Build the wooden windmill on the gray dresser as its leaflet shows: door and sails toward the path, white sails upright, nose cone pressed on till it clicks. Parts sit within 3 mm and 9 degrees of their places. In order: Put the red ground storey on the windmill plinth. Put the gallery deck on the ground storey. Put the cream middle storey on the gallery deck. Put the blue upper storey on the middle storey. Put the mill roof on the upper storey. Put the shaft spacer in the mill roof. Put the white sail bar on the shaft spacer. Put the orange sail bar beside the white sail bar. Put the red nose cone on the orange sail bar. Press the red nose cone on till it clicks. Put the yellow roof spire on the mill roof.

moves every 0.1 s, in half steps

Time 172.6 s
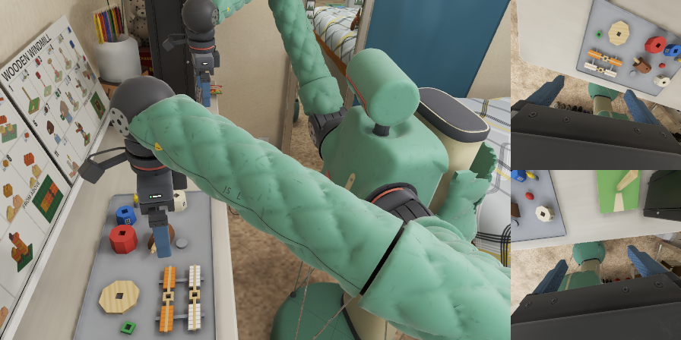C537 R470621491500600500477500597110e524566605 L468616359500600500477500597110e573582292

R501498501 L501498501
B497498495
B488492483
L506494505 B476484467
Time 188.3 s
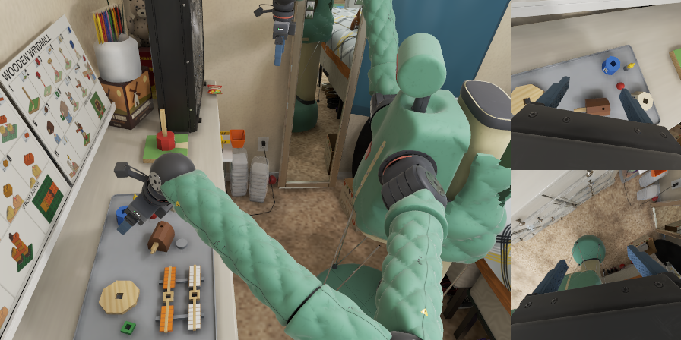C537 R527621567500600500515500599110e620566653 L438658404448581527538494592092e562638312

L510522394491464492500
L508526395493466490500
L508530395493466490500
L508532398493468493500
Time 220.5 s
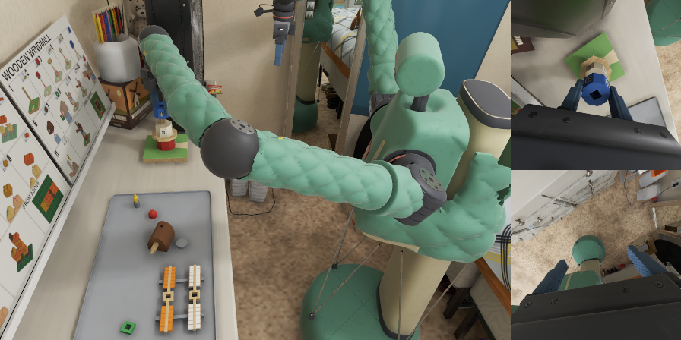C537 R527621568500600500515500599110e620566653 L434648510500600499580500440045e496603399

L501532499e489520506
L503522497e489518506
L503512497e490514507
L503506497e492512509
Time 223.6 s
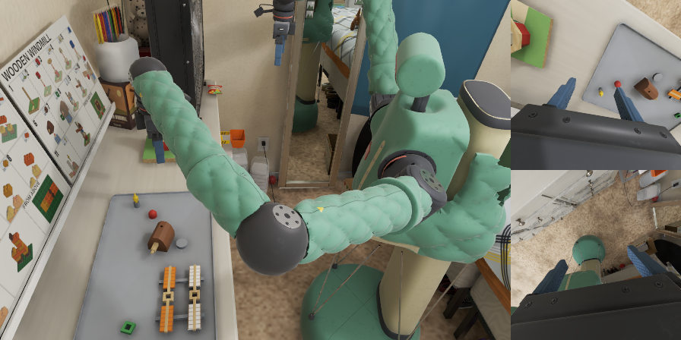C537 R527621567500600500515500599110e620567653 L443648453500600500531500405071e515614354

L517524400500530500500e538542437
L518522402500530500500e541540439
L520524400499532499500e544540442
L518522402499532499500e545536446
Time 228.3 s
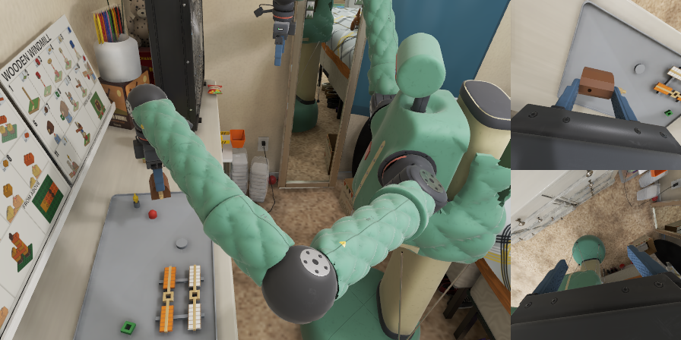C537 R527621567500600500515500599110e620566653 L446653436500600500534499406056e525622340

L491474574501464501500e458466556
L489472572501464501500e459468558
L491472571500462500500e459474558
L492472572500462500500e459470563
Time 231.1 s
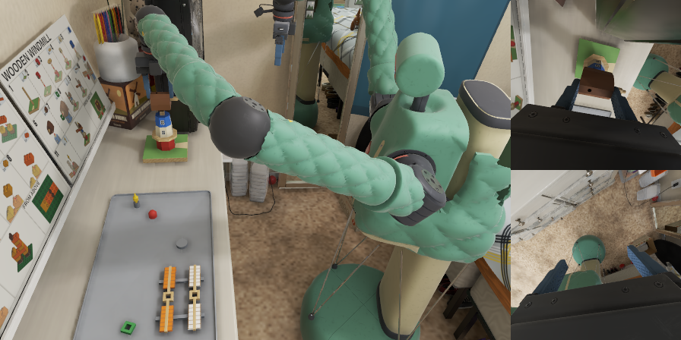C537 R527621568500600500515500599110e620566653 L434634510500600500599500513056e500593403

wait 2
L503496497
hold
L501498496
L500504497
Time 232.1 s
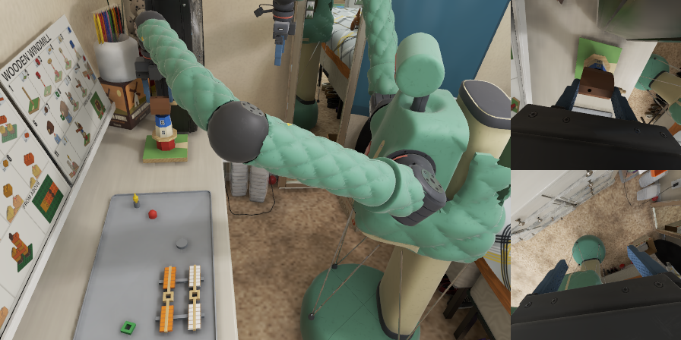C537 R527621568500600500515500599110e620566653 L434637510500600500599500513056e500594402

L503512497
L503510497e493506507
L503506497
L503500497
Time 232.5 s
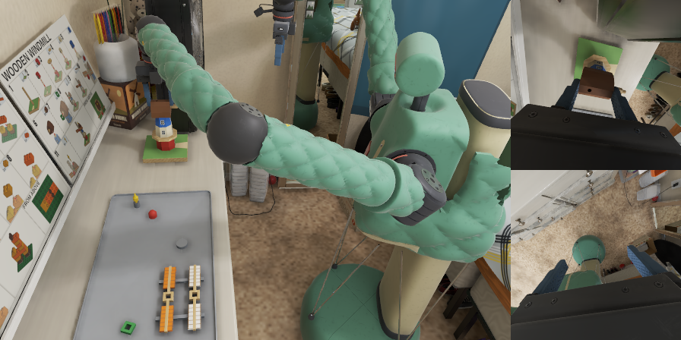C537 R527621568500600500515500599110e620566653 L434640510500600500599500513056e499595401

hold
hold
L501498496500500500511
hold
hold
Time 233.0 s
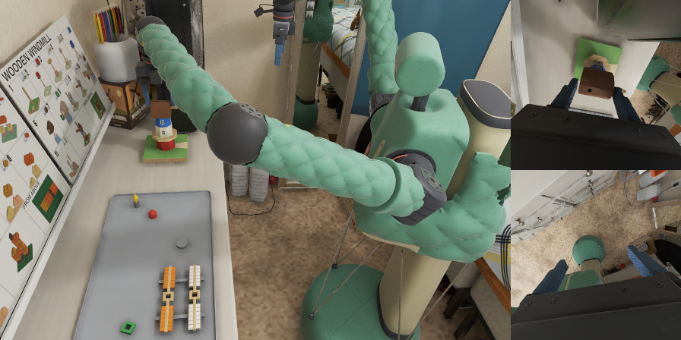C537 R527621568500600500515500599110e620566653 L434640510500600500599500513067e499595401

hold
hold
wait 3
L503496500
hold
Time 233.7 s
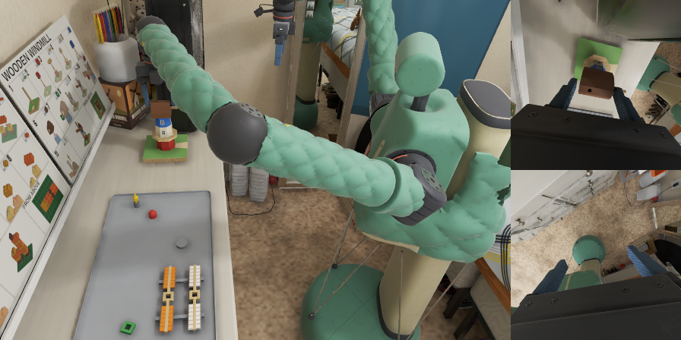C537 R527621568500600500515500599110e620566653 L434640510500600500599500513067e499595401

hold
L503498497
hold
L503496497
L503486497
L503474497500498500469
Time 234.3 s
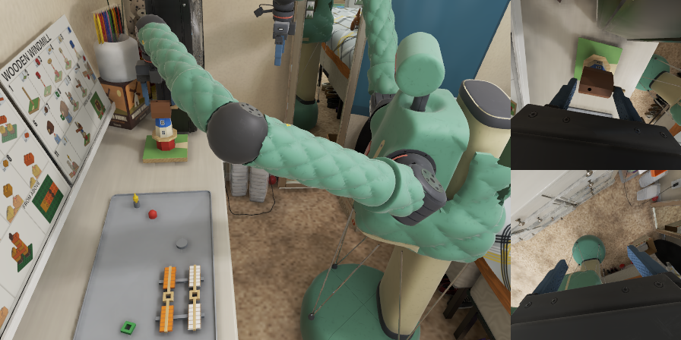C537 R527621568500600500515500599110e620566653 L434639510500600500599500513067e499595402

L503456491
L504442482501496501500e507486507
L506460447501490501500e515490476
L509492412500482500500e518506440
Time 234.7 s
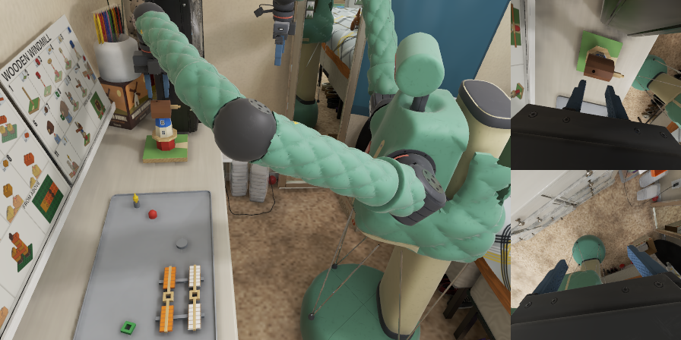C537 R527621568500600500515500599110e620566653 L435631502500600500598500519036e503591398

L508514392501478499500e518518423
L508522389501478499500e520522420
L508524395500478500500e523522426
L508524398500478500500e525522430
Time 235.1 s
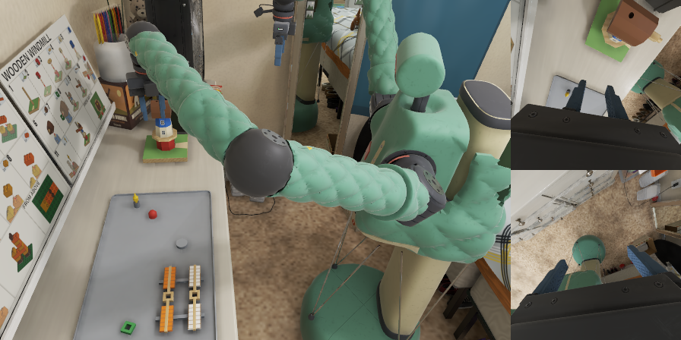C537 R527621567500600500515500599110e620566653 L436636479500600501593500536036e509594379

L511524398500478500500e526526429
L511524395499478499500e528528430
L510524394499478499500e529530434
L508524392500478500500e532532434
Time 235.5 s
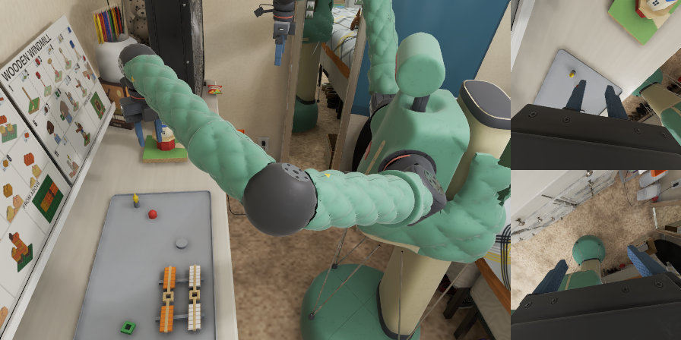C537 R527621568500600500515500599110e620566653 L438642456500600500586500551036e517599361

L508526392500478500500e534532435
L510524396500478500500e534532441
L510524396497478500500e535536442
L510524396497478500500e537534447
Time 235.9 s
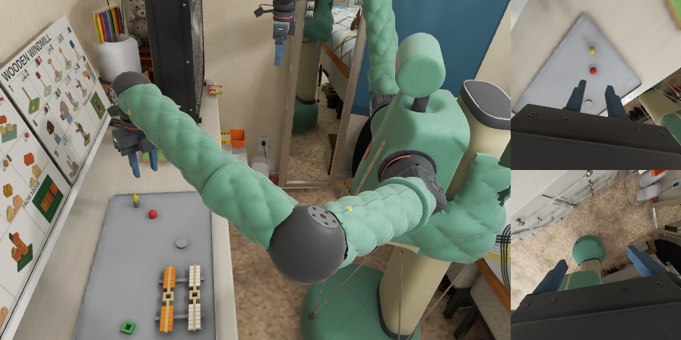C537 R527621567500600500515500599110e620567653 L439648432500600500576500565036e527607345

L510524399500478500500e537532449
L510524396500478500500e538534451
L510522396500478500500e538536454
L510524396500478500500e538536456
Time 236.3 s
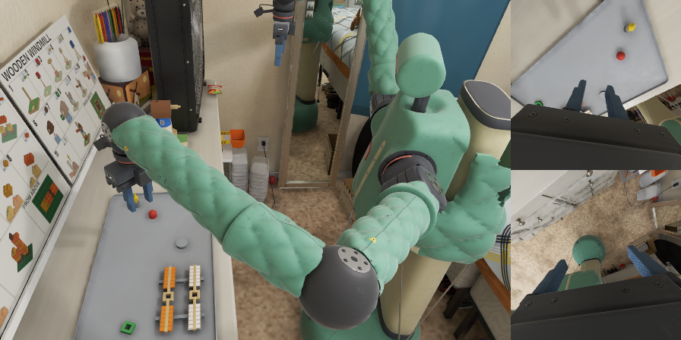C537 R527621567500600500515500599110e620567653 L441654409500600501564500577036e538615332

L510524399500478500500
L510524399497478500500
L508524398497478500500e534536466
L508522401500478500500e533532471
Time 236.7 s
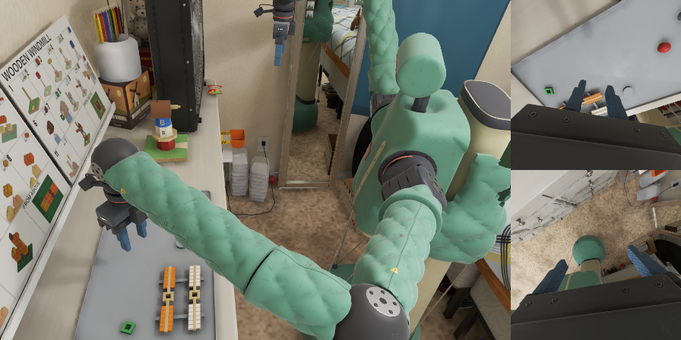C537 R527621567500600500515500599110e620567653 L442660386500600500550500587036e548623322

L510522399500478500500e536534471
L511524395499478499500e533534474
L510524396499478499500e530534476
L510524402499478501500e528532479
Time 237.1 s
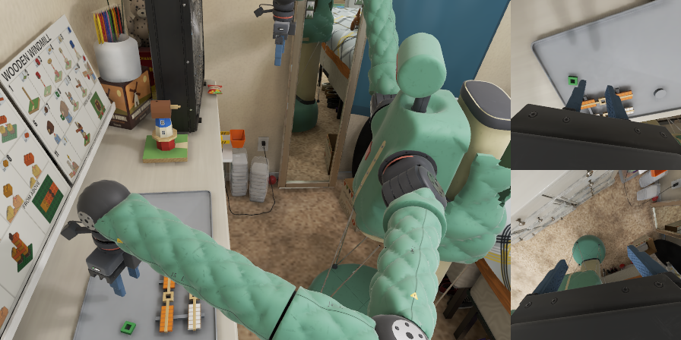C537 R527621567500600500515500599110e620567654 L444667363500600501535499594036e557632315

L509528418499482501500e524526484
L507530435499486501500
L505528463499492501500
L504522484500496500500
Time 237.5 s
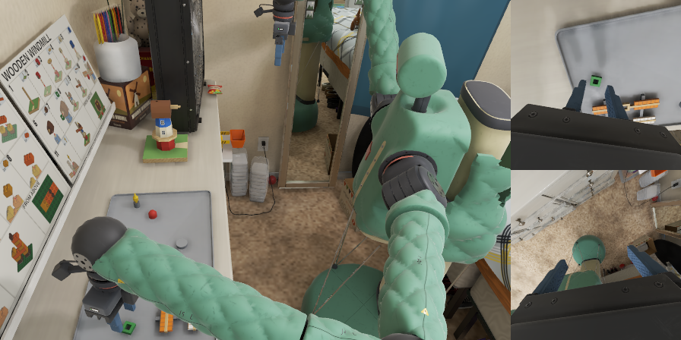C537 R527621567500600500515500599110e620567654 L444673351500600500526500596036e563638312

L503510497
L501500501
hold
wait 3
L502494504
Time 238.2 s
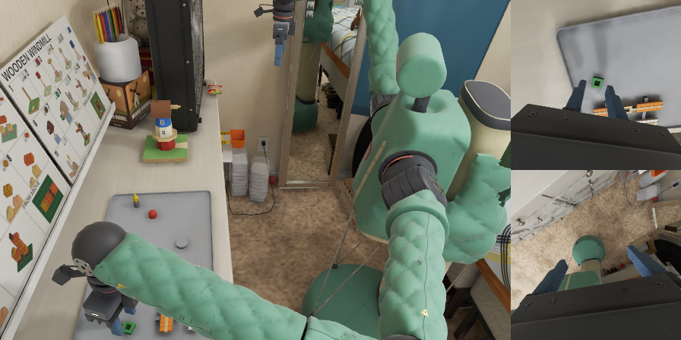C537 R527621567500600500515500599110e620567654 L444675350500600500526500597036e563639311

L502494507
hold
hold
L503498500
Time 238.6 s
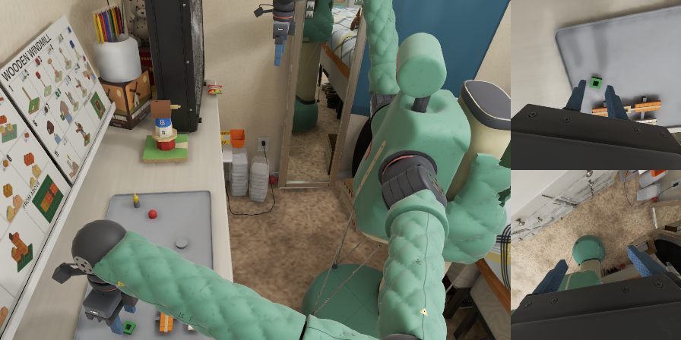C537 R527621567500600500515500599110e620567654 L444675351500600500526500597036e563638311

L504504501
L504512501499498499500
L506520503
L506526503
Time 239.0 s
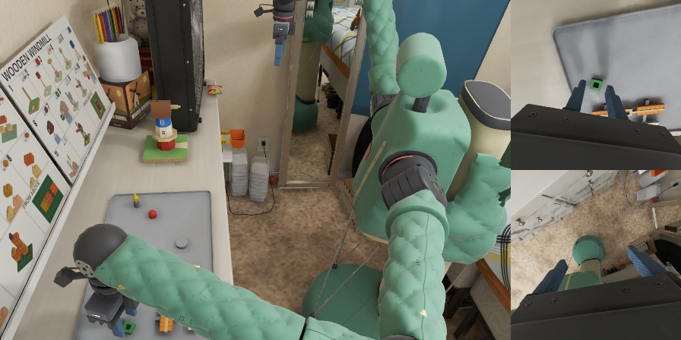C537 R527621567500600500515500599110e620567654 L445678351501600500525500597036e563639311

L504522501
L504512501
L504502501
hold
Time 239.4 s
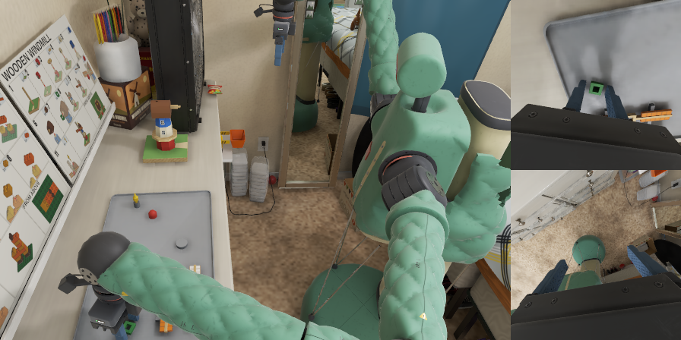C537 R527621567500600500515500599110e620567654 L445682351501600500525500597036e564641311

L501496501499500501476
hold
hold
hold
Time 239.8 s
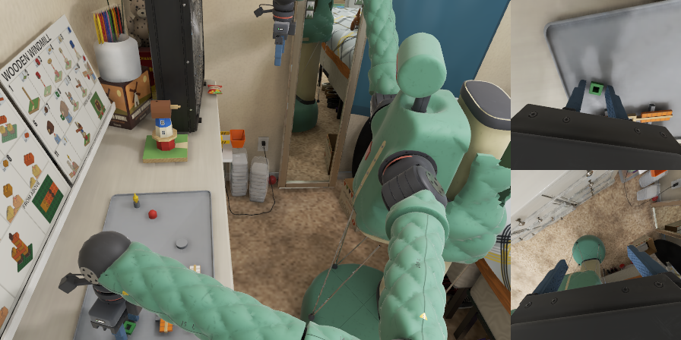C537 R527621567500600500515500599110e620567654 L445682351500600499525501597036e564641311

hold
hold
hold
hold
L503484503
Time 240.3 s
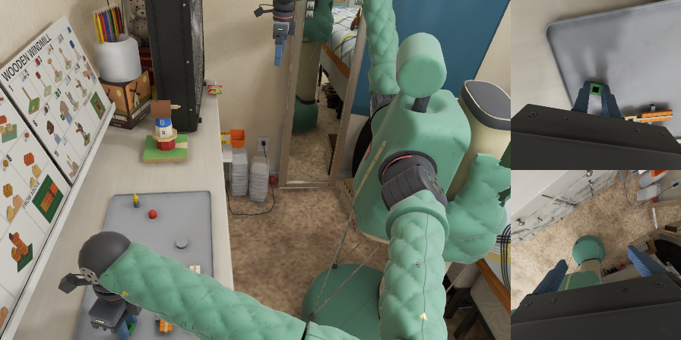C537 R527621567500600500515500599110e620567654 L445682351500600499525501597021e564641311

L503472503
L503452508499500501500e490480507
L503438523496504504500e489476509
L506446555489510512500e485476510
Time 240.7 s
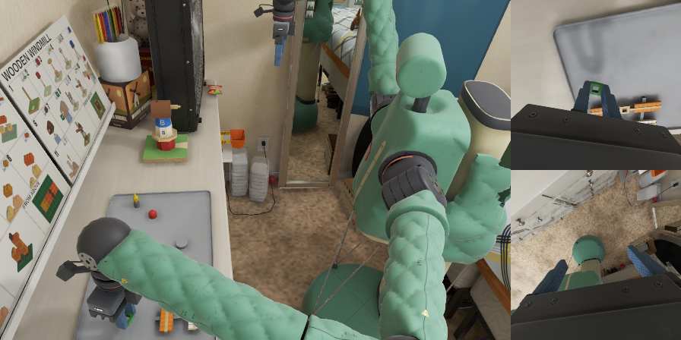C537 R527621567500600500515500599110e620567654 L445673353498600498526502597021e563638311

L507464586482514519500e485476510
L507476600479516522500e479476513
L509480602481518523500e478476515
L509482604481518523500e471472519
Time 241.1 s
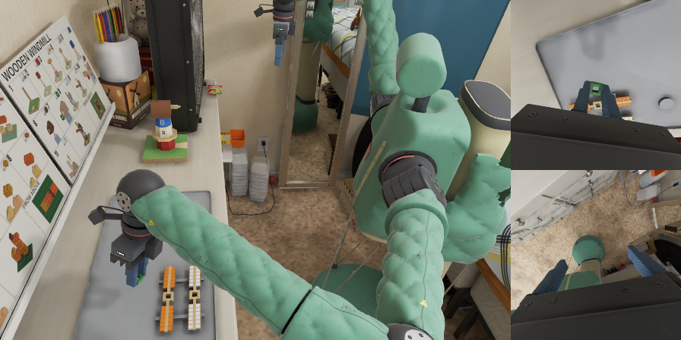C537 R527621567500600500515500599110e620567654 L446667373482597485536521591021e561633313

L509482602482516522500e469468521
L507480603481518523500e464462526
L507478606479518525500
L509478607479518522500
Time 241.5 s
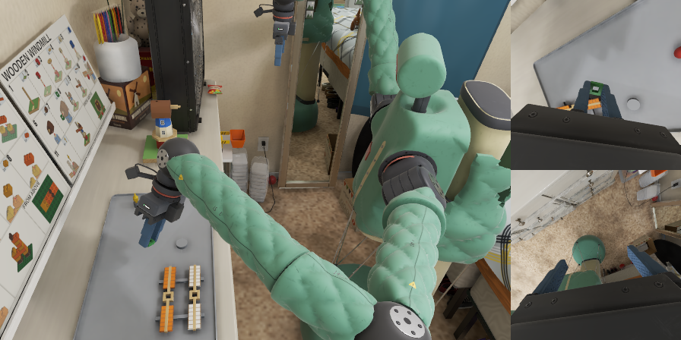C537 R527621567500600500515500599110e620567653 L447664395463589474541541581021e554626318

L509480607479518522500e447456541
L509480604481518523500e448450547
L509480604481518523500e445450553
L510478606478518523500e441446560
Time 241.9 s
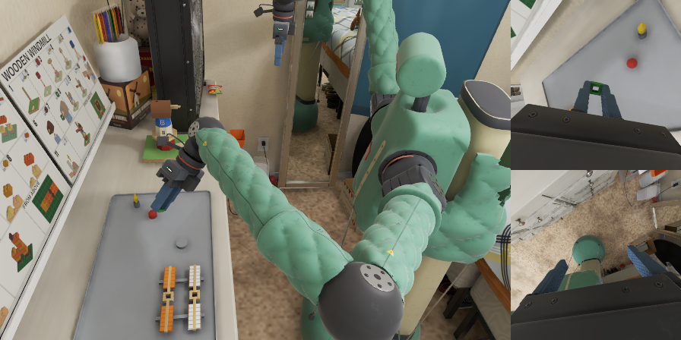C537 R527621567500600500515500599110e620566653 L449660419444576468543560567021e544615328

L509478604479518522500e438446568
L507478606481518523500e438446574
L510478606481518523500e439446582
L510476609481518523500e439446591
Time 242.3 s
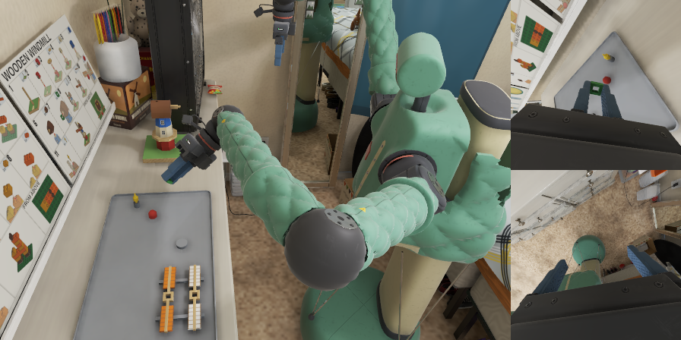C537 R527621567500600500515500599110e620566653 L450656442428560465539577551021e532603343

L510476609478518523500e438448598
L510478606479516522500e442454599
L510478606481518523500e446456603
L512478607479518525500e449458609
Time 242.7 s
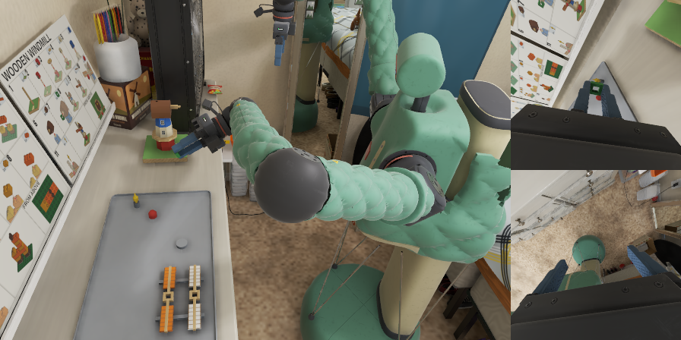C537 R527621568500600500515500599110e620566653 L452651466414540468530589533021e520591365

L512476607479518525500e454460613
L512476607479518522500e458464614
L512476607479518522500e465466616
L513478609481518523500e471470618
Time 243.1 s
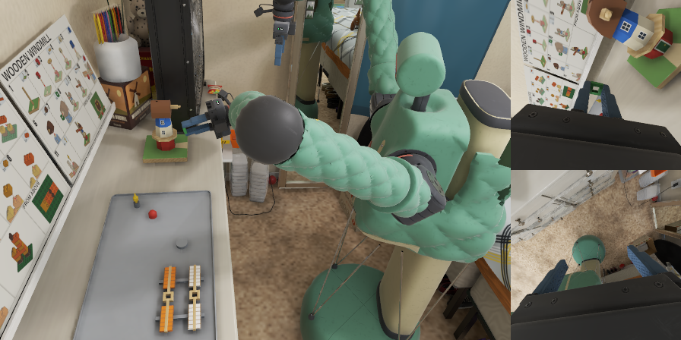C537 R527621568500600500515500599110e620566653 L454647490405520475516597515021e512582390

L511480602481518523500e478476611
L503480590484516520500e483480600
L492482570486512517500
L486488539490508510500
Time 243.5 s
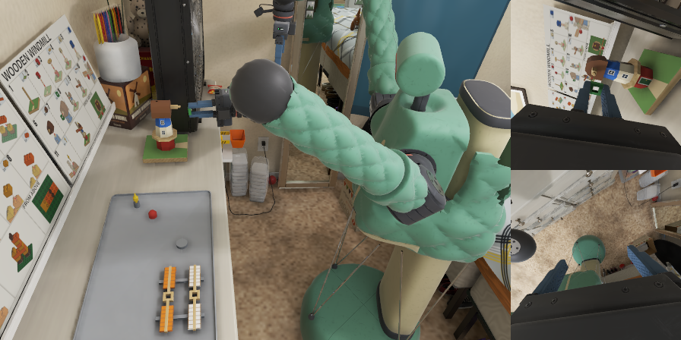C537 R527621568500600500515500599110e620566653 L455643511401502485502600501021e509576411

L482494513496504504500
L489496500
hold
hold
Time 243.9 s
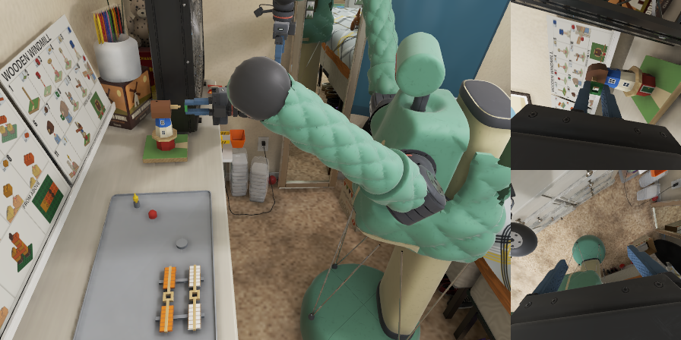C537 R527621567500600500515500599110e620566653 L452643513401500487500600499021e509576412

hold
hold
hold
L501500493
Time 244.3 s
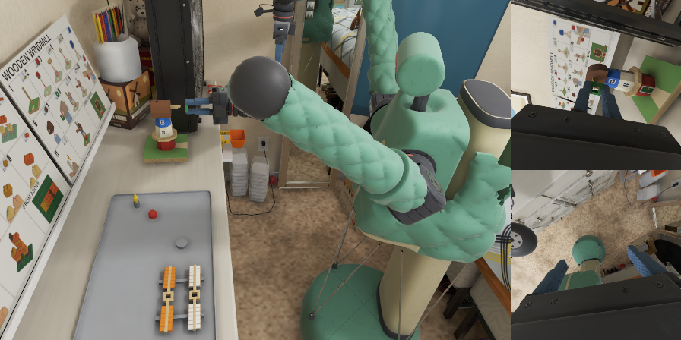C537 R527621568500600500515500599110e620566653 L452643513401500487500600499021e509576412

hold
hold
hold
L496492496
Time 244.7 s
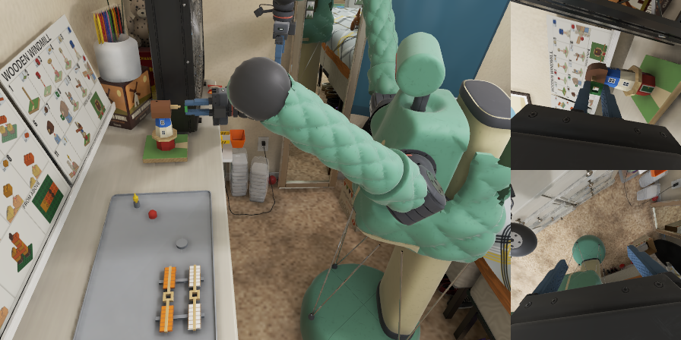C537 R527621568500600500515500599110e620566653 L452643512401500487500600499021e509577412

L489490495
L487492493
L487496493501502501500
L486496495
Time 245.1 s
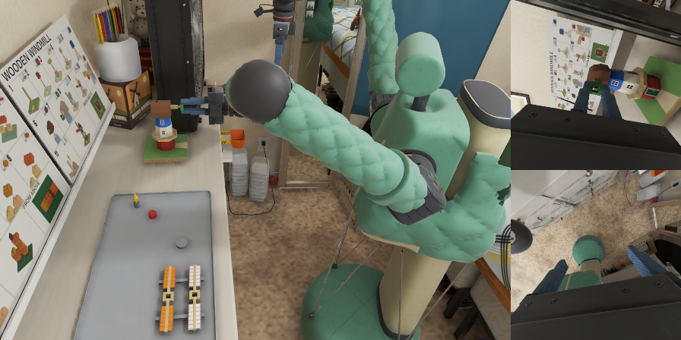C537 R527621568500600500515500599110e620566653 L448642512401500487500600500021e509577410

L486496495500500500500e496506504
L486498495e496504504
L484498496
L482498496
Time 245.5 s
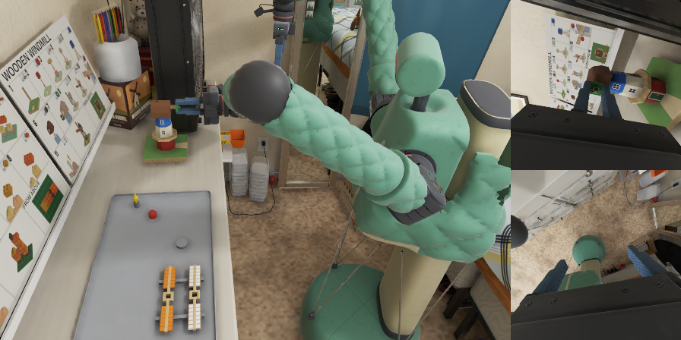C537 R527621568500600500515500599110e620566653 L444642511401500487500600500021e509577410

L483498495
L486496495
L490496496
hold
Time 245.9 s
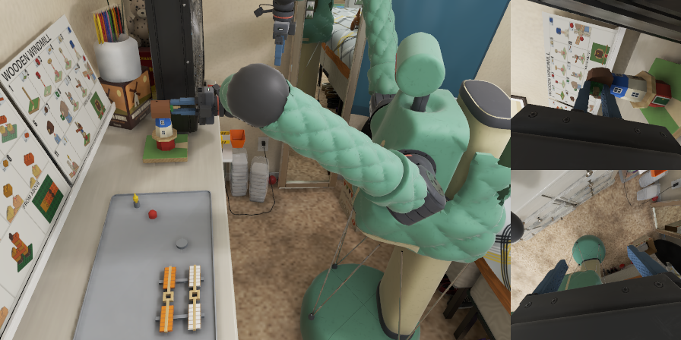C537 R527621568500600500515500599110e620566653 L441642511401500487500600500021e508578409

hold
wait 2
L501498496500500500511
hold
L501496499
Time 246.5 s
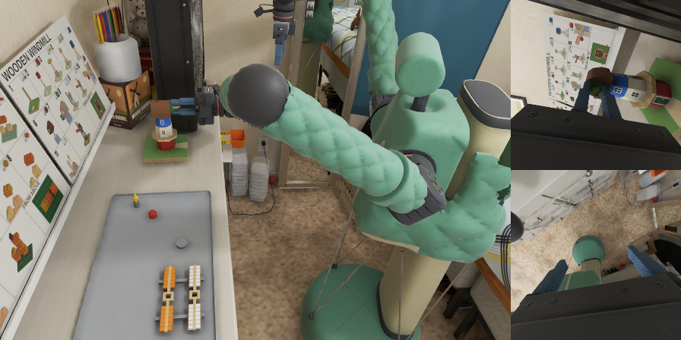C537 R527621568500600500515500599110e620566653 L441642511401500487500600500021e508579409

hold
hold
hold
hold
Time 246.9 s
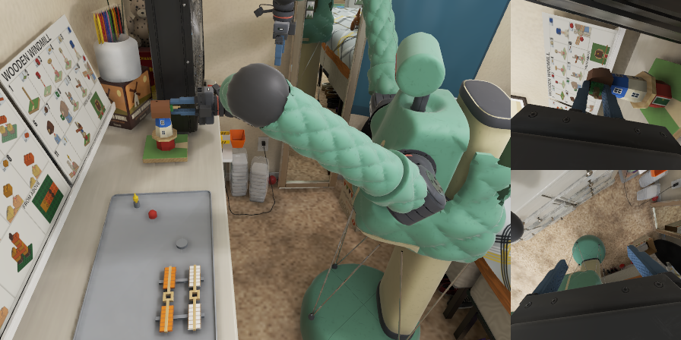C537 R527621568500600500515500599110e620566653 L441642511401500487500600500032e508578409

hold
hold
hold
L513498498
L525498499e499498510
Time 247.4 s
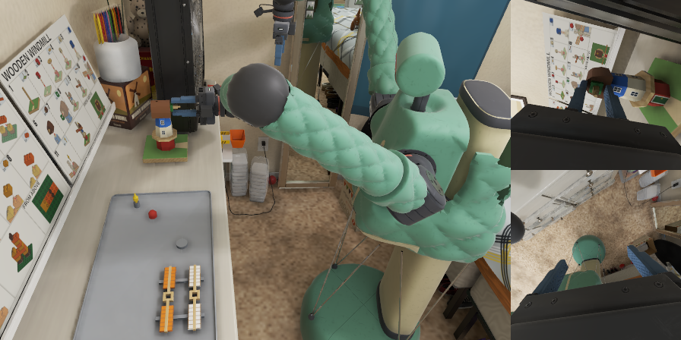C537 R527621568500600500515500599110e620566653 L442642511401500487500600500032e508578409

L545498499501500499500e502494510
L561500491501500496504e504496498
L554506457502500486500e510504454
L537514420504500476500e520512409
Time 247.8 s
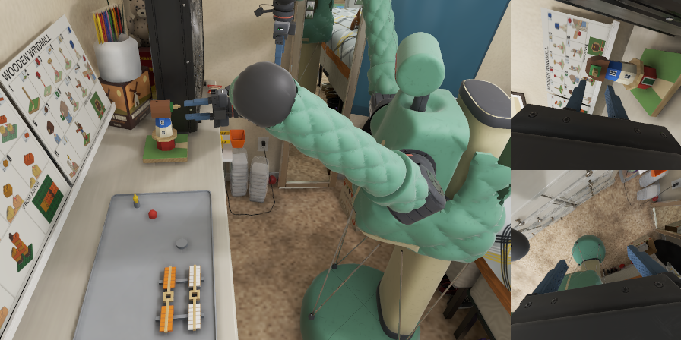C537 R527621568500600500515500599110e620566653 L453643505401508487508600501036e511576405

L524518399503500470500e529518382
L517520395505500469500e536526377
L515518393505500466500e543532373
L515518396505500466500e549536376
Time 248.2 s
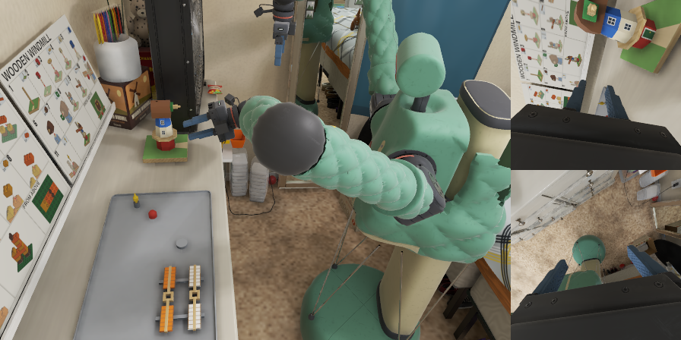C537 R527621567500600500515500599110e620566653 L457647485405529488529596503036e520581377

L516518399503500467500e552542381
L515518396503500467500e559548385
L515518396505500469500e562552388
L517518395505500469500e565558396
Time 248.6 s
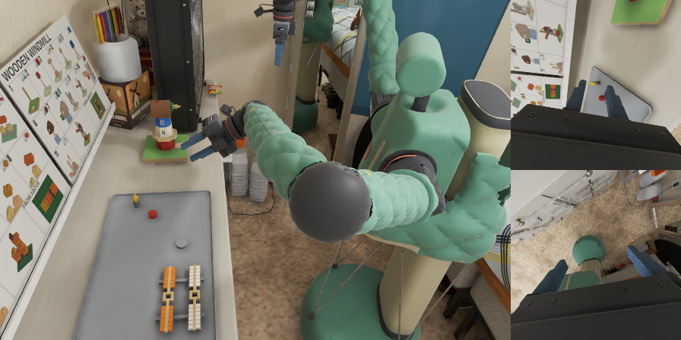C537 R527621568500600500515500599110e620566653 L460653460416554490553584506036e534590350

L518520393505498466500e566562400
L517518398503500467500e557582408
L517516400503500467500e550596415
L518516396503498467500e556590423
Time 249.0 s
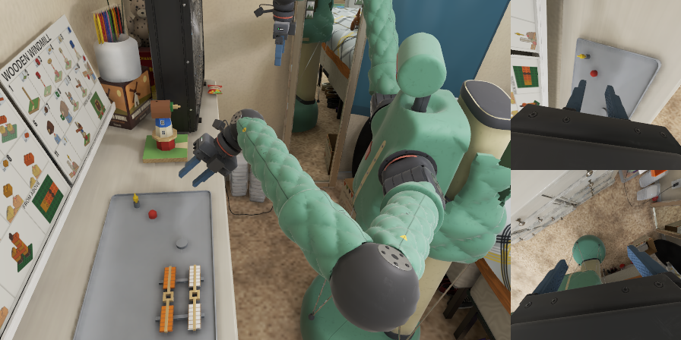C537 R527621567500600500515500599110e620566653 L463657437432573492573568509036e549608328

L520516398503500467500e558574439
L520514400503500467500
L520514400505498469500e544580453
L520516398503500467500
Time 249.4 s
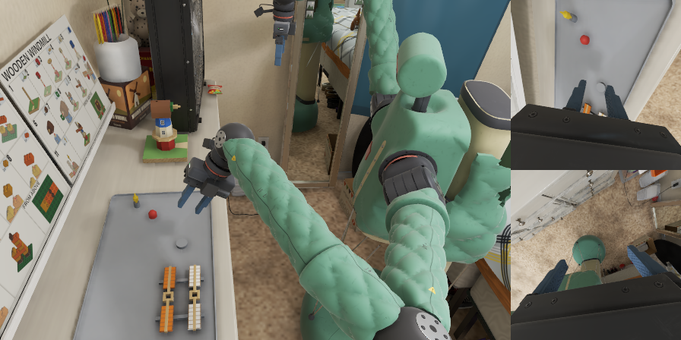C537 R527621567500600500515500599110e620566653 L467661414452588495587548511036e562626315

L520516398503500467500
L521512399503500467500
L521510402502500469500
L520512400502498469500
